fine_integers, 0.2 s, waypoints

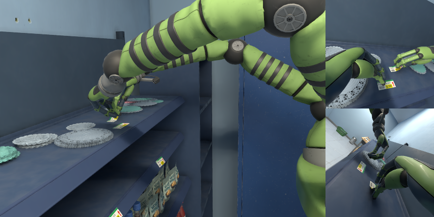R 802 19 1179, 27 41 -87, -1 91 42, 25, tips 15 21 147, 23 61 144, 6 61 144. L 737 142 1204, 1 -70 -71, -100 0 -1, 0, tips 15 -35 146, 23 -45 144, 6 -45 144. Camera 333 903 1382, 31 -93 -20, -95 -30 -4
80191,1865,117884,673,27988,6243,2515,1489,2060,14662,2302,6062,14390,628,6088,14393,73732,14249,120389,17660,-17655,7310,0,1492,-3506,14581,2330,-4526,14386,617,-4476,14352

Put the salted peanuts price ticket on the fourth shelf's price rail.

80244,1944,117823,898,27964,6265,2548,1487,2091,14666,2307,6064,14347,626,6100,14400,73762,14279,120409,17646,-17662,7269,0,1521,-3885,14567,2220,-4239,14243,610,-4370,14307
